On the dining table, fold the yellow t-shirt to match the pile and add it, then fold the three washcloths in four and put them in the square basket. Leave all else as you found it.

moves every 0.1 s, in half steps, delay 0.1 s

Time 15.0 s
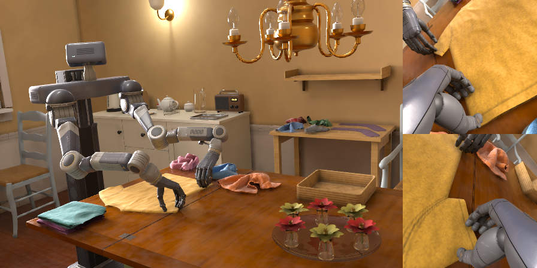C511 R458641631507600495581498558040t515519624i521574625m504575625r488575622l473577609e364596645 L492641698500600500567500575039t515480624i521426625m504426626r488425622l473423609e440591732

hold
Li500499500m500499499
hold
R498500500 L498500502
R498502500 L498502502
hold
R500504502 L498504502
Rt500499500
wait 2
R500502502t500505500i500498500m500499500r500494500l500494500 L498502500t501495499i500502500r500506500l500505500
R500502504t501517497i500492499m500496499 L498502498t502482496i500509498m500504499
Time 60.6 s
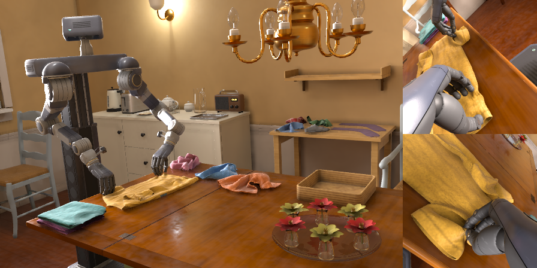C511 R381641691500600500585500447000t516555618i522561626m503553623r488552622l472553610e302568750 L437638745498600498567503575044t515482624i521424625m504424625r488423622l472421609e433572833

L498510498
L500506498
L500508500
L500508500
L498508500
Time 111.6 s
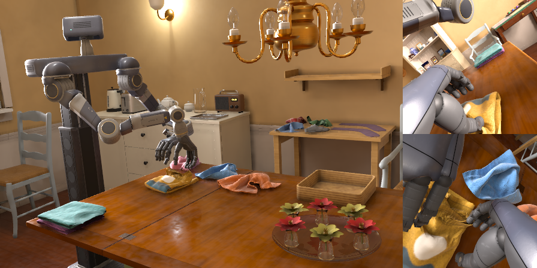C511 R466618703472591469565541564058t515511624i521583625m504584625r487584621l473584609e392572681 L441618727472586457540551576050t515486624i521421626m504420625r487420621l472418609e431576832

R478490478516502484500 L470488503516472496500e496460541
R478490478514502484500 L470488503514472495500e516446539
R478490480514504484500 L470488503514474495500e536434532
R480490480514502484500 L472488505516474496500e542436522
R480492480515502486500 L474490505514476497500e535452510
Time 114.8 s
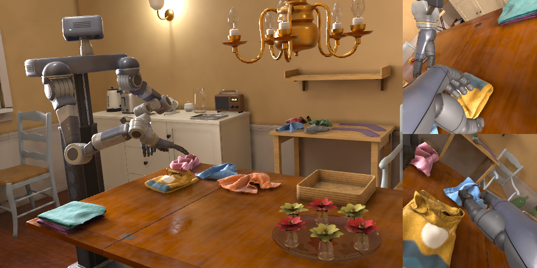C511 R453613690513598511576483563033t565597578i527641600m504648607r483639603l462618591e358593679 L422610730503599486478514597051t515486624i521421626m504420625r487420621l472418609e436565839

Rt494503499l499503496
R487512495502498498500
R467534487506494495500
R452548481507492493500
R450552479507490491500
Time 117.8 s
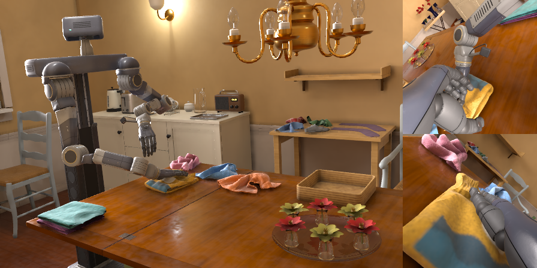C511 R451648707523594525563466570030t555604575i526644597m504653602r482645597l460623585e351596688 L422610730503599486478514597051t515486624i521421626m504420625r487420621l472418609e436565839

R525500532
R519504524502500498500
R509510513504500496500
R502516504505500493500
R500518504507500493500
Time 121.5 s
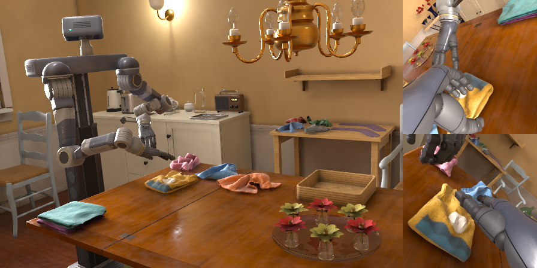C511 R438619686515598515568479570045t576576593i524630610m504641613r484638604l461621587e347596686 L422610730503599486478514597051t515486624i521421626m504420625r487420621l472418609e436565839

Rt445443513i499486507r502479510l507491508
Rt466470499r501487504l504494504
Rl502496503
Rt496496498l501498502
Rt497504501i500492501m500495500r500495500l501498501 L498500498500498500500t500497500i500503500m500503500r500503500l500503500e507502493
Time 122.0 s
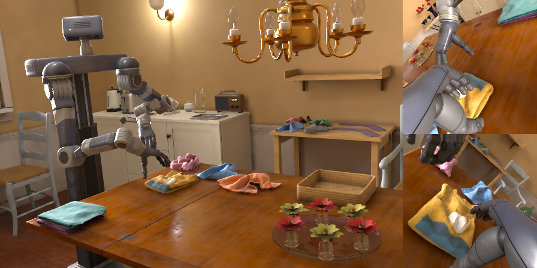C511 R438619686515598515568479570096t518489624i521606624m504607625r487607621l471604602e347596686 L422610730503599486478514597051t515486624i521421626m504420625r487420621l472418609e436565839

R502498498500496502500t498513501i500484501m500488500r500487500l501492504 L499504490500486500500t501490499i500505499e537506470
R506498495500492504500t499516501i500485501m500488500r500487500l500490505 L500508480498474502500t500497500i500502500e551514448
R507500493499490506500i500488500m500488500r500487500l500489504 L499508474498468502500t500489498i500506499m500503499e534530442
R507500493498490504500t500510500i500488500m500488500r500487500l500488502 L499506474498466502500t499503500i500499500m500501500e506546445
R507500493500492504500t500512500i500489500m500488500r500487500l500489501 L497506474498468502500e485556451
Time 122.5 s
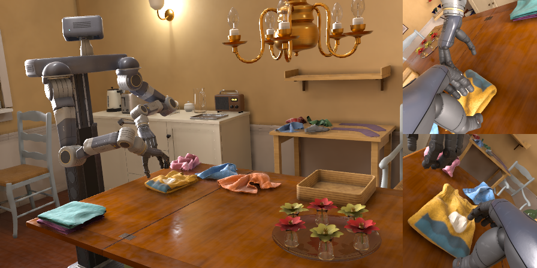C511 R439619686511598515565481574072t515504625i521589626m504594625r487592621l472592608e350595682 L422611727504599486462514592040t515479624i521425625m504424625r488423621l472421609e443568830

R506500495500492504500t500512500i500495500m500488500r500489500l500495500 L498508476498468502500t500506501e471558455
R506498495498490504500t500499500m500498500r500494500l500497500 L499508476498468502500e473552453
R508498495498490504500t501509499i500493499m500498500r500497500l500497500 L501508476498468502500e478544448
R507500493500492504500t500501500i500497500m500497500 L501508474498468502500e478540446
R507500493500492504500t500504500m500495500r500499500 L499508474498468504500e474538446
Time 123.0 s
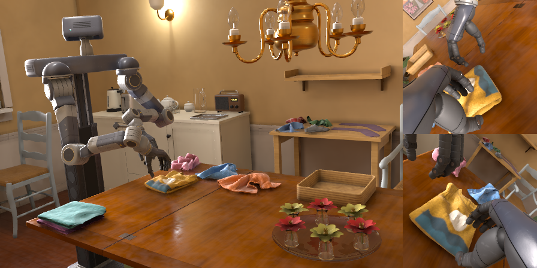C511 R441619684506599515559484579051t515514625i521578625m504582625r487578621l473580609e356592677 L423613720505599486436514575044t515483624i521424625m504424625r488423621l472421609e438582816

R506500495500492504500t500507499i500497500m500498500 L498508476498468504500e471536449
R506500495500490504500t502522495i499489498m500495499 L498508476498468502500e467534449
R508498495498490504500t500499500i500501500m500499500 L499508476498468502500e461532452
R507498493498492504500 L499508476498468502500e451530457
R508500495498492504500 L499508476496468502500
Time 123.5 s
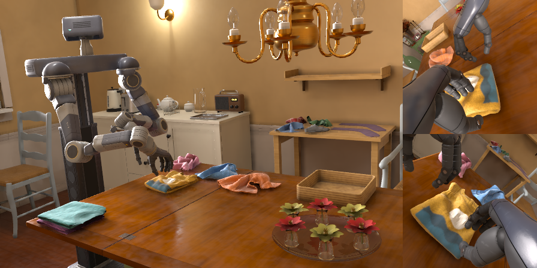C511 R443620682500599515552487584027t516530622i521569624m504575625r488577621l472579609e361589672 L423616712506599486415512551044t515483624i521424625m504424625r488423621l472421609e429592802

R508500495500492504500 L499508476496468502500
R508498495500490504500 L499508476498468502500
R506500495498492504500 L500510478498470502500
R502512498498494502500 L499518488498482502500
R500522500 L500524496
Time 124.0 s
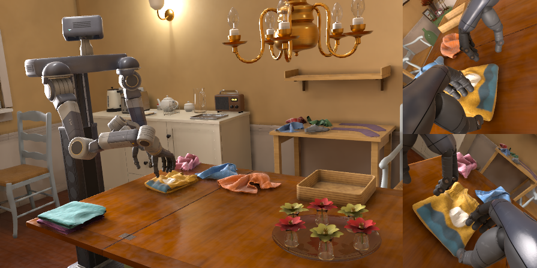C511 R445620680495599515546489588043t515518624i521576625m504576625r488577621l472579609e367585669 L424618706507599486403511523044t515483624i521424625m504424625r488423621l472421609e407598792

R500526502 L500528500
R498526502 L500530502
R498526502 L500528502
R498522502 L498526502
R498512502 L498516502
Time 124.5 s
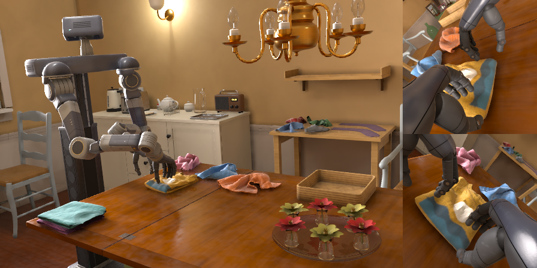C511 R445627680494599515545490589043t515518624i521576625m504576625r488577621l472579609e367585670 L424626705507599486403510521044t515483624i521424625m504424625r488423621l472421609e410598793

hold
R498500500
hold
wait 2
R500498502
hold
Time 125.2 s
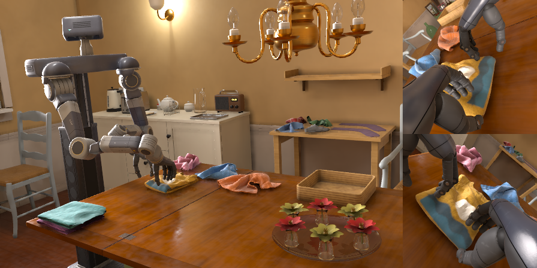C511 R445629680494599514545490589043t515518624i521576625m504576625r488577621l472579609e367585670 L424628705507599486403510521044t515483624i521424625m504424625r488423621l472421609e411598793

R500496502
hold
hold
hold
R498512502 L500512504
R500524504 L503524506
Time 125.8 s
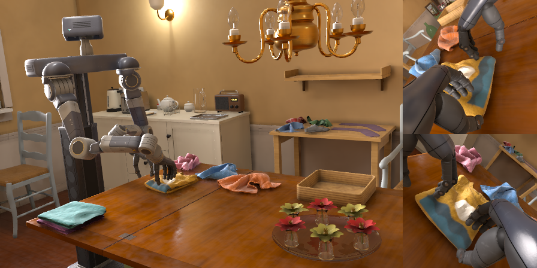C511 R446628680494599514545490589043t515518624i521576625m504576625r488577621l472579609e367585670 L424628705507599486403510521044t515483624i521424625m504424625r488423621l472421609e411598793

R501528506 L505528508
R501528506 L505528508
R500528504 L503528506
R500526504 L503526506
R498518504 L502520504
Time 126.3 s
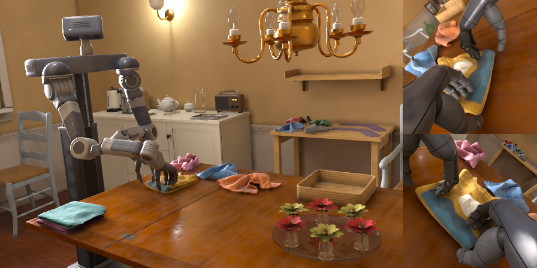C511 R446636681494599515545490589043t515518624i521576625m504576625r488577621l472579609e368585671 L425636706507599486403510521044t515483624i521424625m504424625r488423621l472421609e417597795

R498512502 L500514502
R498512500 L498510500
R498510500 L498510500
R498510502 L498512502
R498510502 L498510502
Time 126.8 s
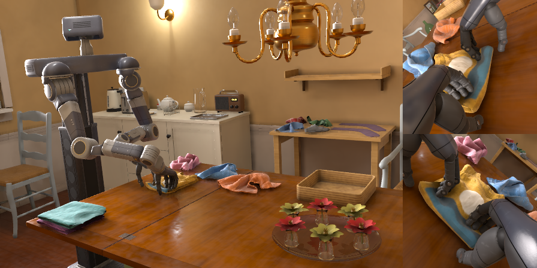C511 R446640681494599515545489589044t515518624i521576625m504576625r488577621l472579609e368585671 L426640707507599486403510521044t515483624i521424625m504424625r488423621l472421609e418596795

L498508502
R498506500 Le490504501
Rm500501501
Ri499500500 Lm500499501
Lr500501501
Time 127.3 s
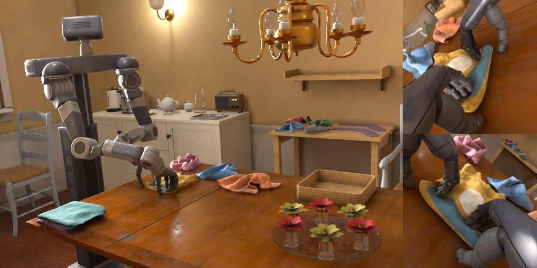C511 R446641682495599515545489589043t515518624i521576625m504576624r488577621l472579609e369586672 L426641707508599486403511521044t515483624i521423625m504424625r488423621l472421609e418597795

Li501501500
hold
Rt500501500i500498500m500499501r500498500l500498500 Lt500498500i500502500m500501501r500502500l500502500
R498504502t500505500i500497500m500500501r500494500l500494500 L500504500t500494499i500503500m500501500r500506500l500505500
R500504504t500502500i500499500m500499501r500499500l500499500 Lt500498500i500501500r500502500l500501500
Rt500506499i500497500m500499500r500495500l500496500 L500506500t500495500i500503500m500501500r500505500l500504500
R498504504t501518496i500490498m500495499r500496500l500496500 L502506500t501483497i499509499m500505500r500505500l500503500
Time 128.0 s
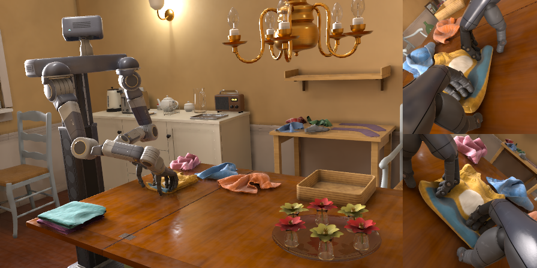C511 R446641682495599515545489589039t515521624i521575625m504574625r488573621l472575609e369586672 L426641707508599486403511521039t515479624i521425625m504425625r488425622l472425609e417597795

R500504504t500502500i500496500m500496501r500497500l500497500 L502504500t500498500i500505500m500504501r500504500
R500504504t501509498i500494499m500497500r500497500l500497500 Lt500500501i500504500m500503501r500504500l501503500
Rt502520493i500488497m500493499r500496500l500497500 L500506500500500502500i500499500r500504500
R498506504t504537483i499479493m500489497l500496500 L500506500t501485496i500508498m500503499r500505500l500504500
Rt504533483i499480493m500488497r500496500l500496500 L500506500t503467487i499517495m500508497r500505500
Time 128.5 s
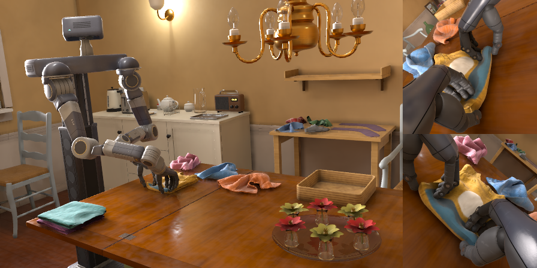C511 R447641683495599515545489589018t516535621i521566624m504570624r488569621l472571609e369586672 L427641707509599486403511521030t515475624i521430625m504429625r488429622l473429609e417597795

R500504502t503523488i499481494m500490498r500496500l500496500 L502506500t500501501i500499501m500500501r500503500
R500504502t503521489i500481494m500490498r500496500l500496500 Lt499510504i500499502m500502502r500504500l500502500
R500504502t503522488i500479493m500489497r500496500l500496500 L500506500t499515505i501495502m500502502r500506500l500504500
R500506502t503522488r500496500l500496500 L502506500m500503501
R500506502m500489497r500496500l501497500 L502506500t500503500m500504501r500506499l500505500
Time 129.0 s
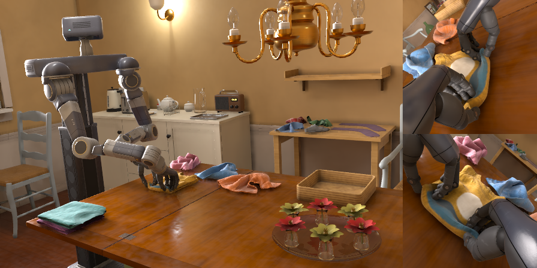C511 R447641684495599515545489589003t517546619i520563624m504564624r488563621l472564609e369585672 L428641706509599486403511521021t515470624i521434625m504434625r488433622l472433609e417597795

R500506504t504527484i500477491m501488496l501497500 L502506500i500498500m500504501r500502499l501506500
R500506504t504528483i500476491r500497500 L502506500m500504501l501506500
R500506504m501488496 L502508500m500505500l500506500
R501506506i499476490r500498500l500499500 L502508500t501490498i500505499m500502499l500499500
Rt504530482i499475490m500488496r500498500l500499500 Lt503472491i499515496m500505498r500502500
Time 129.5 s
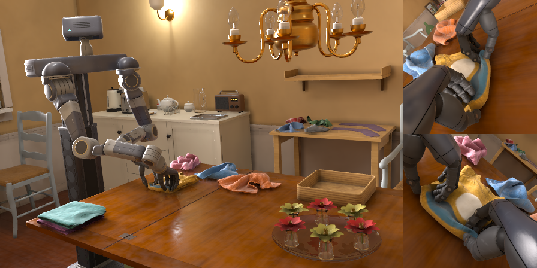C511 R448641684495599515545489589002t517545620i521562625m505562624r488559622l473560609e370585672 L429641706508599486403511521023t515473624i521432625m504439625r488436621l473442610e417597795

R498506504m500488495r500498500l500498500 L500506500t505459480i499523492m500510496r500504499
Rm500488495r500498500 L500506500t505463478i499521491m500512495r500504499
Rt505531481i504474489m500488495r500498500 Lt505468481i499520492r500504499l500501500
Rl500499500 Lt505468481m501512496l500502500
Rm501487495 Lt506468480i500521492m501513496
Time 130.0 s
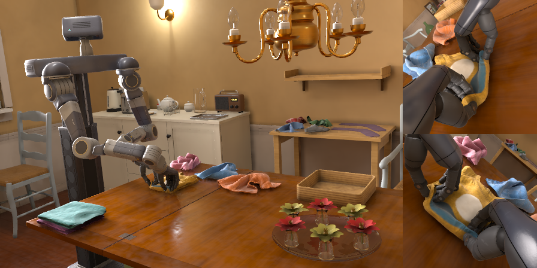C511 R448641685495599515545489589001t516545620i517562625m504561624r487557622l473558609e370586672 L429641706508599486403511521003t515458621i520439624m503440624r488440620l473439610e417597795

Rr500498499 Lt506467480i501522491r500503499l500503500
Rl500499500 Lt506466479m501514495
Rt504532480i500473488 Li499522491
Li497523490l500502500
Lt505465478m501515494
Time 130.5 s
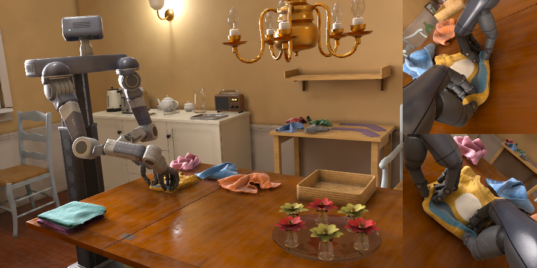C511 R448641685495599515545489589001t518545620i520562626m504561625r487556622l473557609e370585673 L429641706508599486403511521003t516458622i522440625m504441624r488442620l472443610e417597796

Rr500498500
Lt504463477i491519491
Li490518492m500516494l500501500
Li493520491
Li498522490r500501500
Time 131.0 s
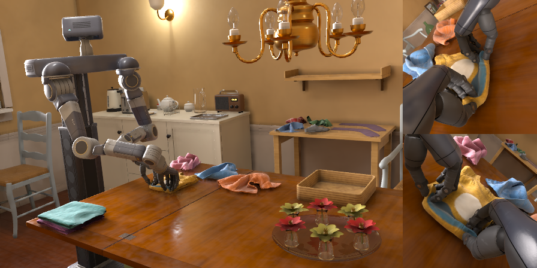C511 R448641685495599515545489589001t518545620i520563626m504561625r487556622l473557609e370585673 L429641706508599486403511521002t514458622i522441624m504441625r488442619l472445610e417597796

R498506502
R500498504 L498498502i498522490
R501486506 L500484504r500502500
R503474506m501486494 L503474506t507463477
R502466504i500472488 L505466506i499523490m501516493
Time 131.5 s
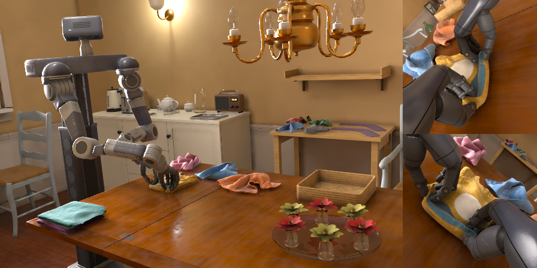C511 R448639685495599515545489589001t518546620i520563626m504561625r487555622l473557609e370586673 L429639706508599486403511521002t513459622i521441625m504442625r488443620l472445610e418597796

R502460504l500499500e501492488 L502462504r500502500
R502458504 L502460504l500501500
R502458502r500499500 L502458504t509462477
R500458502 L500458502i501523489r500502500
R500454500 L500456502
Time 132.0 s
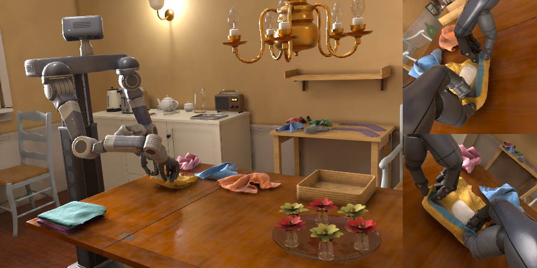C511 R449629686494599514545490589001t518545621i519563626m505561625r487554622l472556609e370584671 L431629707508599486403510521002t513459622i519442625m505442626r488445620l472446610e417597796

R500452500t504533479 L500454502m500516492r501502499
R498452500 L498452500t509461476r501503499
R498450500500502502500 L498450498
R496446496500504502500 L496448498500502500500r500502500
R491444491500504500500 L493446495500504500500i501524489l500501500
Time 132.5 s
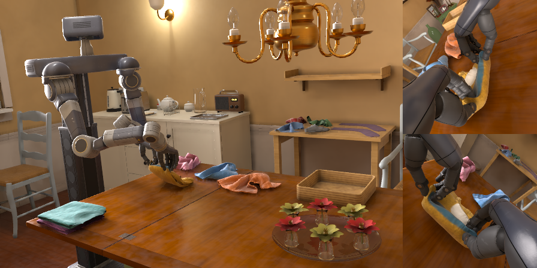C511 R450616686494599514545490589001t518546621i519563626m505561625r487554622l472556609e371583669 L431616707507599486403510521002t513459622i519442625m504442626r488447620l472446610e408598792

R484444484500508500500 L491444489500508500500e416498465
R480442478500510500500 L488442485500510498500r500503499
R477442474500512500500 L488442481500512498500m500517492
R475442470500514500500 L486444477500514500500
R470446467500516500500 L483446476500516500500
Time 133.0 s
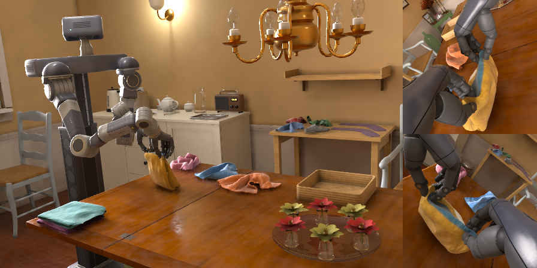C511 R446600681495599515552490585001t518546621i519563626m505561626r487554622l472556609e369582666 L428600703506599486405510529002t513459622i520441625m503442626r488449620l472447610e386597782

R468452465500518500500 L481452476500518500500t507461476r500501500l500501500
R466458465500518500500 L483458474498518498500i500526488m504513494
R466462461500520500500 L483462472498520498500e478482460
R459464456500524502500e472502485 L478464466500524500500m504514494r500501500e481482458
R451466451500526502500e459498474 L476466460500526500500t507461475m504514493e471474457
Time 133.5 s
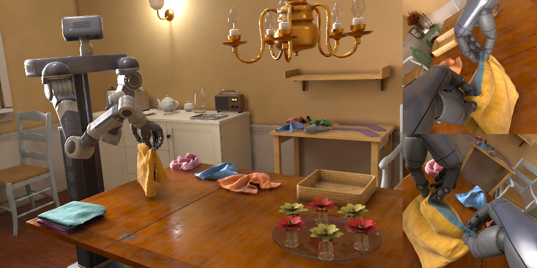C511 R437587670499599516566489574001t517546621i519563626m505561626r487554622l472556609e365582663 L424587695504599485411511545000t515457623i520441625m501446625r488451619l472448610e374591769

R446468445500528500500e444496466 L471468457500530500500e459466456
R440470442500532500500e432492463 L469470453500532500500l501501500e467466457
R438472442500534500500i500471487m499485493e424488464 L469474449498532500500m501515492
R438476442500534500500t505533479e422486470 L470476447498534500500i499528487e482468460
R438482442500532502500e432492483 L470480447500532500500e472460459
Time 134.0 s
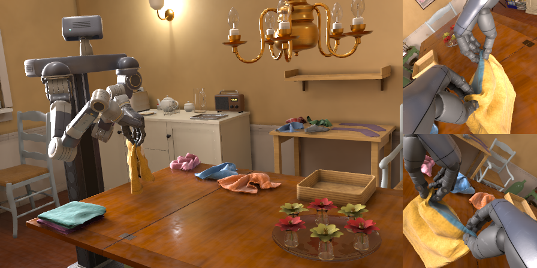C511 R422579654503599516585489552001t517546621i520563626m505561626r487554622l472556609e348581654 L416579682500599484427510568000t518457623i520440626m506446626r488452619l473449610e366583757

R438486444500530502500l500499500e437492491 L468486447498530500500
R440490448500528500500m502485493r500499500e443496498 L469492449498530500500i497527487
R445492451498526500500e456502505 L471494449500528500500
R447494453498526500500e463502508 L471494449500526500500
R447496453500524500500e454494503 L471494449498524502500
